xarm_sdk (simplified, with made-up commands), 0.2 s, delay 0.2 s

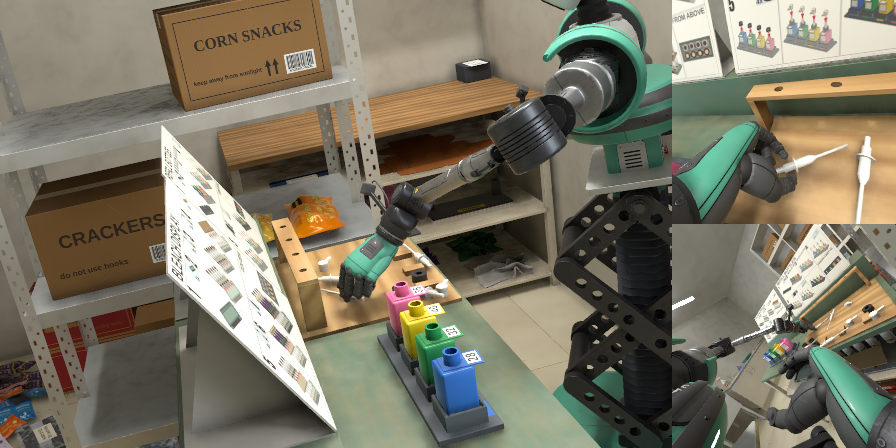R 197 -5 183, -59 81 -1, 81 59 -1, 51, tips 15 14 124, 24 80 126, 6 80 125, -10 40 66, -21 39 60. L 501 396 32, 35 -20 -92, -50 -87 0, 13, tips 15 -27 124, 15 -67 125, 6 -43 74, -10 -40 66, -21 -40 60. Base. Camera -63 1716 707, 38 -86 -34, -93 -34 -17
right.set_servo_cartesian([197.5, -5.4, 183.2, -153.0, -89.1, 99.4])
right.set_gripper_position(452)
right.move_thumb(15.1, 13.8, 124.5)
right.move_index(23.7, 79.8, 125.6)
right.move_middle(6.4, 80.0, 125.4)
right.move_ring(-9.7, 39.9, 66.1)
right.move_little(-21.5, 38.9, 59.6)
left.set_servo_cartesian([501.1, 396.4, 32.4, -180.0, -23.7, -29.9])
left.set_gripper_position(114)
left.move_thumb(15.0, -27.3, 124.3)
left.move_index(15.3, -67.2, 125.3)
left.move_middle(6.1, -43.2, 74.3)
left.move_ring(-10.1, -40.3, 66.5)
left.move_little(-21.4, -39.6, 59.8)
base.move(0.0, 0.0, 0.0)

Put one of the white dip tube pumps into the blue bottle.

right.set_servo_cartesian([197.3, -5.4, 183.3, -155.3, -89.1, 101.7])
right.set_gripper_position(451)
right.move_thumb(15.4, 13.4, 124.5)
right.move_index(23.7, 80.0, 125.6)
right.move_middle(5.9, 79.4, 125.4)
right.move_ring(-9.7, 40.0, 66.1)
right.move_little(-21.4, 39.2, 59.8)
left.set_servo_cartesian([502.3, 395.4, 28.2, -179.9, -23.7, -29.9])
left.set_gripper_position(30)
left.move_thumb(15.1, -33.8, 124.3)
left.move_index(15.5, -59.7, 125.4)
left.move_middle(6.0, -43.2, 74.5)
left.move_ring(-10.2, -41.0, 66.0)
left.move_little(-21.1, -39.6, 59.8)
